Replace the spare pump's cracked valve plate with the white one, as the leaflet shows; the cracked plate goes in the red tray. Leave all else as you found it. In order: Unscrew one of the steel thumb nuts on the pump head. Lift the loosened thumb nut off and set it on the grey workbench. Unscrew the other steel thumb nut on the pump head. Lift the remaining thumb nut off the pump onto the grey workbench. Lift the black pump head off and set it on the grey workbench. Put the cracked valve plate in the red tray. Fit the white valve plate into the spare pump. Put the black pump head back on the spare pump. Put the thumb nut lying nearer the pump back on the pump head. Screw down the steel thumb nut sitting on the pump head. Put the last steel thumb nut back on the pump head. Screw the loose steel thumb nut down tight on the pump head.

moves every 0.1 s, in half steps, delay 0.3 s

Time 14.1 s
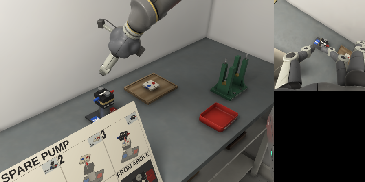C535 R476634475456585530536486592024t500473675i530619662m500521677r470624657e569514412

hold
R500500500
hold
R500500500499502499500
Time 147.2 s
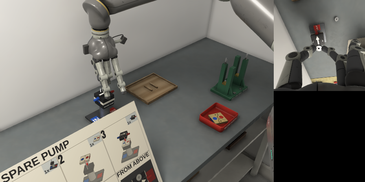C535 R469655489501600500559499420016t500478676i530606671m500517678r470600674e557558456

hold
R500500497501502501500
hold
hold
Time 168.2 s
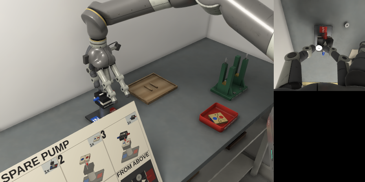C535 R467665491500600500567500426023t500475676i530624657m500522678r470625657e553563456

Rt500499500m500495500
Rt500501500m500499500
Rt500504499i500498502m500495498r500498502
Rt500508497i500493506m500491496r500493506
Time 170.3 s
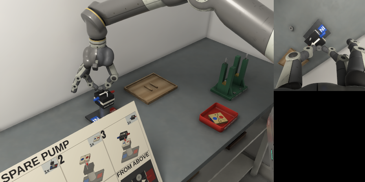C535 R467666491500600500404500527016t500479676i530595676m500518678r470598675e546559446

R501500501500604500500
R501500501500604500500
R501500501500604500500
R503500500500604500500e490498485
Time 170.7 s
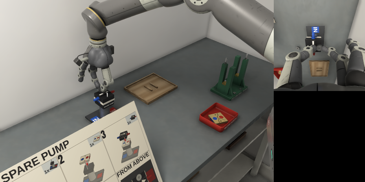C535 R467666492500600499453501588016t500479676i530594676m500518678r470596676e543558442

R501500499500604500500
R501500499500604500500
R501500499500604500500
R501500499501604499500
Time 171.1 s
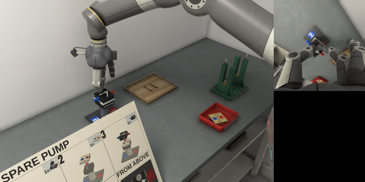C535 R467666492500600499531501595016t500479676i530595676m500518678r470596676e541558438

R501500499500604500500
R501500499500604500500
R501500499500604500500e487504482
R501500499500604500500
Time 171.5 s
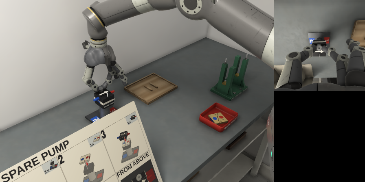C535 R467666492500600500590500543016t500479676i530595676m500518678r470596676e537558433

R501500499500604500500
R500500497500604500500
R499500499500606500500
R500500500499586499500
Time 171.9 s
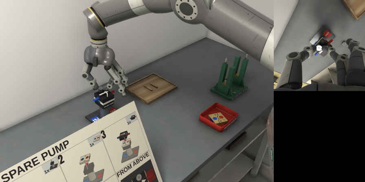C535 R467666491499600500593500464016t500479676i530595676m500518678r470596676e534559428

R499500499500554500500
R500500500500536500500
R501500499500532500500e484514482
R501502499499534499500e472532463
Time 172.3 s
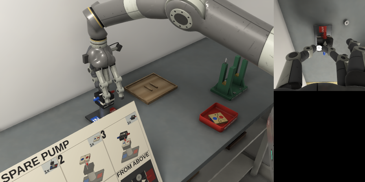C535 R467666491500600500554500416016t500479676i530595676m500518678r470596676e531561424

R501502499501534499500e463548449
R500502500501528499500e469552454
R500500500500514500500
hold
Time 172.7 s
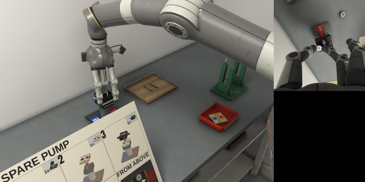C535 R467666491500600500530500405015t500479676i530595676m500517678r470596676e526568417

hold
hold
R500498500t500504498m500494498e495508493
R500496500500492500500t500501500m500499500e495510490
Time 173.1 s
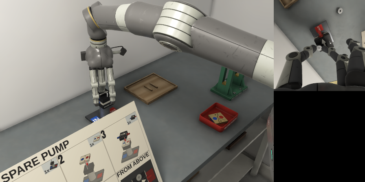C535 R467666491500600500524500403015t500479676i530595676m500517678r470596676e524571414

R500496500500456500500t500499500m500501500
R500494500500416500500t500497500m500503500
R501492501500400500500
R501494501500396500500t500498500i500506497r500505497
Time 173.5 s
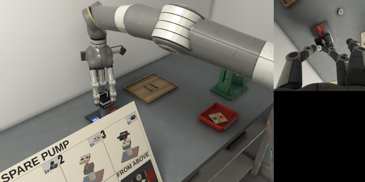C535 R467665491500600500538500408016t500478676i530595676m500518678r470596676e524572414

R501496501500394500500i500517491m500502500r500516491
R500498500500392500500i500520489r500517490
R500498500500390500500i500519488r500516490
R500498500500392500500i500514490r500515489
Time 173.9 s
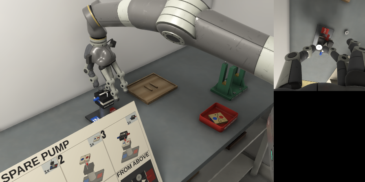C535 R467664491500600500593500463021t500476676i530601673m500521678r470601673e527566418

R501500501500392500500i500510492r500511491
R500500500500390500500r500507494
R499500501500392500500r500504497
R499498501500392500500i500501499
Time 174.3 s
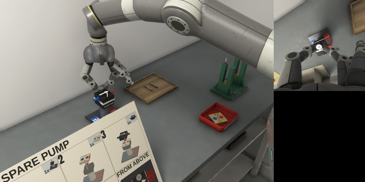C535 R467664492500600500589500545022t500476676i530622659m500522678r470621660e530562423

R500498500500392500500
R500500500500392500500
R500500500500392500500i500502498r500501499
R500500500500394500500
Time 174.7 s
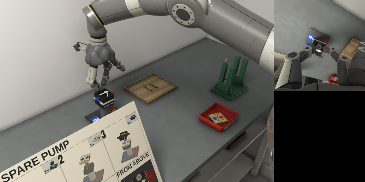C535 R467664492500600500525500597022t500476676i530623659m500522678r470624658e534559428

R500500500500396500500r500502498
R500500500499398499500i500503497
R499500499500398500500
R499500499500396500500
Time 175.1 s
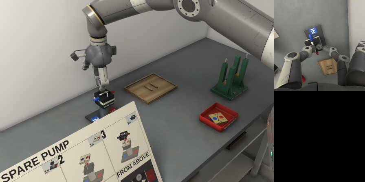C535 R467664492500600500446500584022t500476676i530622659m500522678r470623659e537557433

R501498499501396499500
R500498500500398500500
R500500500500396500500
R500500500500396500500
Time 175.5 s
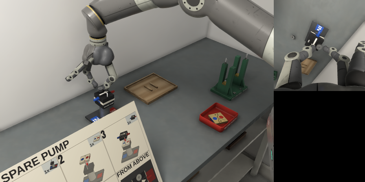C535 R467664492500600500402500520022t500476676i530622659m500522678r470623659e540557437

R500500497500398500500
R501500499500398500500
R501500499500396500500
R500500500500396500500
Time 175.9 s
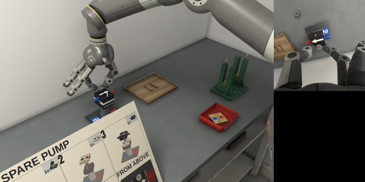C535 R467664491500600500418500443022t500476676i530622659m500522678r470623659e544557441

R501500501501396499500
R501504499501396499500
R501506499500402500500
R500504500500432500500
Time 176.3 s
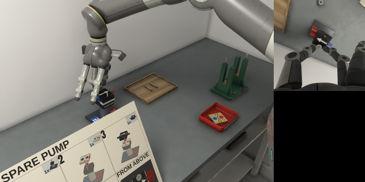C535 R467664491500600500485500401022t500476676i530622659m500522678r470623659e546557445

R501502501500464500500
R500502497500478500500
R501502499500478500500
R501502501500478500500
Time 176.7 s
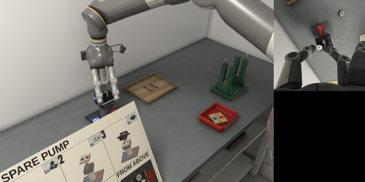C535 R467665491500600500538500407022t500476676i530622659m500522678r470623659e548558448

R501502501500480500500
R500502500500480500500
R499502499500478500500e508508512
R501504499499478499500e521518530
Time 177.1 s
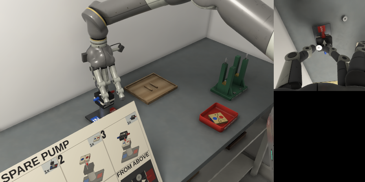C535 R467665491500600500553500415022t500476676i530622659m500522678r470623659e549559449

R501502501499480499500e530526541
R500500503
R499498501501498501500e510506512
Re505502507
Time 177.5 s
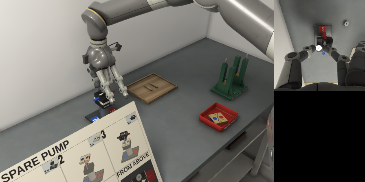C535 R468666491501600500566500425023t500476676i530622659m500522678r470623659e552562454

hold
hold
Rt500505500i500502498m500496500r500502498
hold
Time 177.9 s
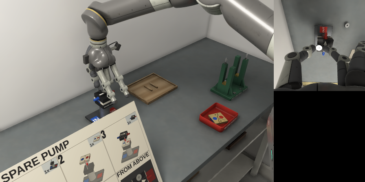C535 R467665491500600501567500426023t500476676i530622659m500522678r470623659e554563456

R501500499t500505500m500496500
Rt500501500m500499500
Rt500503498i500502498m500495498r500502498
Rt500506497i500498501m500491496r500498502
R500502500499510499500t500507497i500494505m500490496r500493505
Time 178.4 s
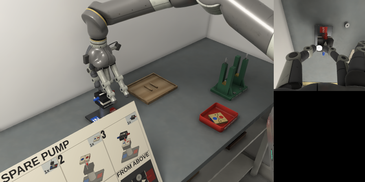C535 R467665491500600501567501426018t500478676i530621660m500519678r470622660e554563456

R500500500499546499500t500507498i500493506m500491497r500491507
R500500500500582500500i500494504r500492506
R499500499501598501500i500495504r500496503
R499502499500600500500i500495503
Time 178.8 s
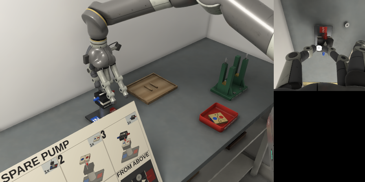C535 R467666491500600500560500420016t500479675i530615665m500518677r470616665e553563455

R500502500500598500500t500506498i500494504
R499500501500598500500
R499500501500600500500i500495503r500499500
R499502501500600500500i500498501
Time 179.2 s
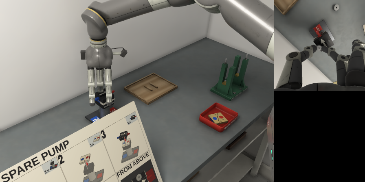C535 R467665491500600500491500400014t500479675i530608670m500517677r470608670e551561453

R500502500500598500500
R500502500500600500500i500498501r500495503e497496492
R499502501500600500500r500493504
R500502503500598500500
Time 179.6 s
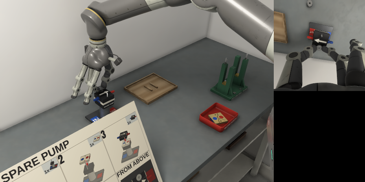C535 R467665491500600500424500435014t500480675i530603673m500517677r470607671e548560449

R500500503501598501500
R501500501501602501500i500498501r500497501
R501502501500604500500
R500502503499604501500t500504499i500500499m500495499r500499500
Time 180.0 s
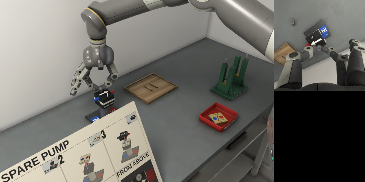C535 R467665491500600500400500506014t500480675i530602674m500517677r470601674e546559447

R501502501499604501500i500502498r500502499
R501502501500602500500r500505497
R500502500500604500500i500503498r500505497
R500502500500604500500
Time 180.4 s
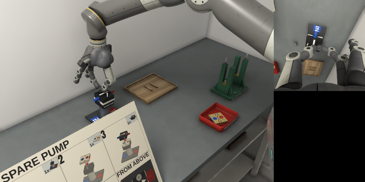C535 R467665492500600500435500576014t500480676i530600674m500517677r470599675e544558443

R501502501500604500500i500503499r500503498e490500485
R501502501500604500500
R501502499500604500500
R501502499500604500500
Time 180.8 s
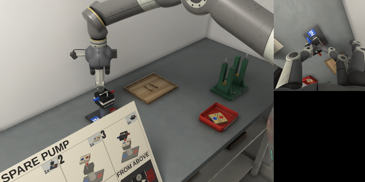C535 R467665492500600500509500600014t500479676i530604672m500517677r470603672e541558439

R500502500500604500500
R500502500500604500500
R501502499500604500500
R501502499500604500500
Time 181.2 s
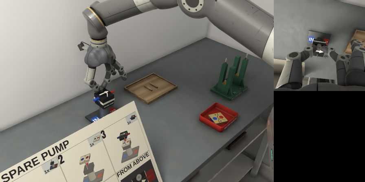C535 R467665492500600500578500562014t500479676i530606671m500517678r470605671e538558434

R500502500500604500500e487508482
R500502500500604500500
R501502499500606500500
R500502497499600499500
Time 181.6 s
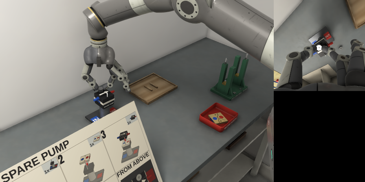C535 R467665492500600500599500486014t500480676i530606671m500517678r470605671e535559429

R499502499499572499500
R500502500500546500500
R501502499500536500500
R501504499500532500500e481518474
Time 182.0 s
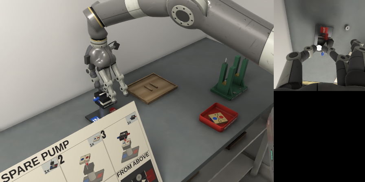C535 R467665491500600500562500421014t500480676i530606671m500517678r470605671e531561425

R503504500500532500500e464538456
R501504499500532497500e460560446
R499504499501524499500e470550461
R499504499500510500500
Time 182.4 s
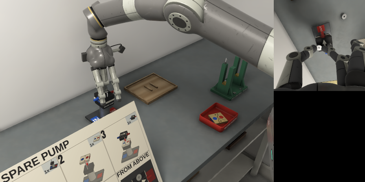C535 R467665491499600500537500407014t500480676i530606671m500517678r470605671e527565419

hold
hold
Ri500501499r500501500
R499502499t500502499m500498499e497508494
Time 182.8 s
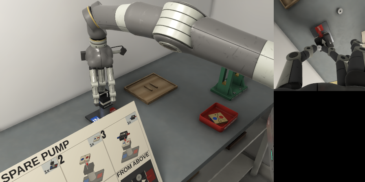C535 R467665491500600500523500403014t500480676i530606671m500517678r470605671e524571414

Rt500499500i500500501m500501500r500499500e495512490
R499500499t500498500m500502500r500499500
R500498500t500497500i500499501m500503500e497508494
R500492500t500496500m500504500
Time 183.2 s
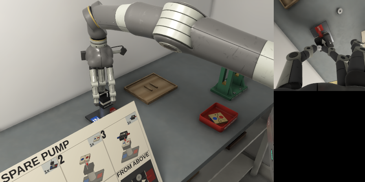C535 R467665491500600500524500403014t500480675i530606671m500518678r470606670e523573413

R503482497500496500500t500494500i500506496m500507500r500507496
R510470490500486500500t500494500i500512491r500511493
R518464481500472500500i500514490r500512492
R533466465500446500500i500512490r500511492
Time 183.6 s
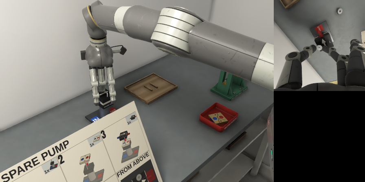C535 R467664491500600500524500403021t500477676i530606672m500521678r470605671e523572412

R548472452500424500500i500508493r500509493
R556476443500412500500i500505496r500507495
R560482441500406497500
R558498450500410497500i500502499e545420484
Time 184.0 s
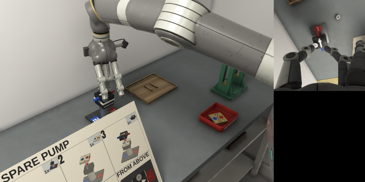C535 R473657486499600500553500415031t500472676i530620661m500526678r470619661e526558404

R555516464500418497500
R553542484500432497500
R548566501499444499500i500501499
R546582512499450499500
